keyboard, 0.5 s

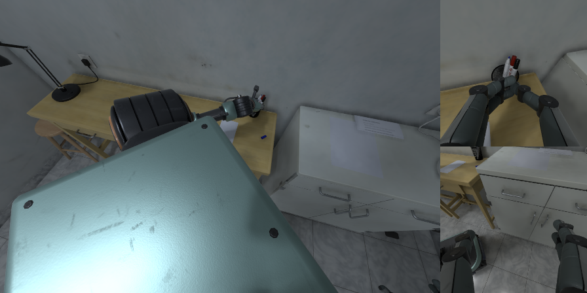R 548 594 -131, -3 61 79, 100 -4 6, 126, tips 0 -75 146, 12 74 147, -12 74 147. L 186 579 593, 43 58 69, 85 0 -53, 0, tips 0 3 144, 12 -5 146, -12 -5 146. Camera 741, 0 86 50, 100 0 0

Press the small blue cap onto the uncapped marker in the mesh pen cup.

L> d18 f22 s32 k11 e5 j10 z34 thumb 0 29 4 index 0 -24 3 middle 0 -24 3
